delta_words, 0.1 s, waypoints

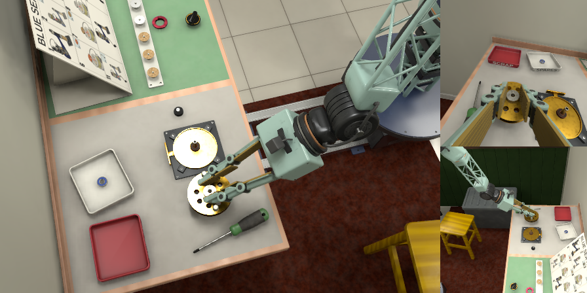R 11 966 314, -76 60 -25, -32 0 95, 29. Camera 1050, 3 92 39, 100 -3 0

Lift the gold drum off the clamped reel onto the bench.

R down 36 near 1 tipaway 0 close 29
